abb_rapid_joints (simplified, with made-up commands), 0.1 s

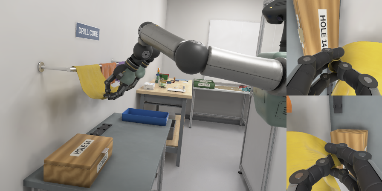R joints 96 20 -74 73 -84 -26 -46, 748 -98 352, 58 4 -81, -81 -6 -58, 0, tips 0 -5 144, 23 -6 143, 0 9 150, -23 -4 143. L joints 97 21 -77 75 -84 -25 -41, 742 108 344, 57 -1 -82, 82 -1 57, 0, tips 0 4 145, 23 6 143, 0 -10 149, -23 5 144. Torso joints 785. Base. Camera 378 1094 534, 21 -96 -17, -97 -23 7
T_ROB_R: MoveAbsJ [96.2,20.3,-74.2,73.0,-84.1,-26.1,-46.2], v10, fine, tool0;
T_ROB_R: g_MoveTo 0.0;
T_ROB_R: Set_thumb [0.0,-5.0,143.9];
T_ROB_R: Set_index [23.0,-5.5,143.5];
T_ROB_R: Set_middle [0.0,9.5,149.9];
T_ROB_R: Set_ring [-23.0,-4.3,143.5];
T_ROB_L: MoveAbsJ [97.2,21.2,-76.9,74.5,-84.2,-24.9,-41.4], v10, fine, tool0;
T_ROB_L: g_MoveTo 0.0;
T_ROB_L: Set_thumb [0.0,4.3,144.8];
T_ROB_L: Set_index [23.0,6.4,143.4];
T_ROB_L: Set_middle [0.0,-10.4,148.7];
T_ROB_L: Set_ring [-23.0,4.7,143.6];
Set_torso [784.8];
Set_base [0.0,0.0,0.0];

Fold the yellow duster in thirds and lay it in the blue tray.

T_ROB_R: MoveAbsJ [102.1,20.2,-82.9,74.2,-84.5,-15.9,-41.2], v400, fine, tool0;
T_ROB_R: Set_thumb [0.0,5.2,138.4];
T_ROB_R: Set_index [23.0,-5.8,143.3];
T_ROB_R: Set_middle [0.0,-7.0,143.0];
T_ROB_R: Set_ring [-23.0,-4.4,143.4];
T_ROB_L: MoveAbsJ [102.9,21.4,-85.5,76.2,-84.0,-14.5,-36.5], v400, fine, tool0;
T_ROB_L: g_MoveTo 0.4;
T_ROB_L: Set_thumb [0.0,-7.5,138.3];
T_ROB_L: Set_index [23.0,6.2,143.5];
T_ROB_L: Set_middle [0.0,3.2,143.4];
T_ROB_L: Set_ring [-23.0,5.1,143.3];
Set_torso [786.2];
